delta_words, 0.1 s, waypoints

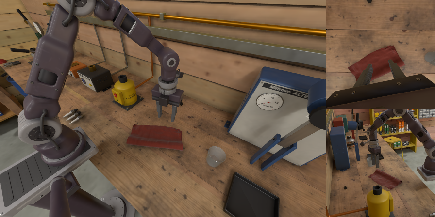R 15 404 374, -1 100 0, 92 1 -38, 52. Camera 531, 0 69 73, 100 0 0

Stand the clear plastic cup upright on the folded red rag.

R right 44 down 4 near 34 cw 1 open 8
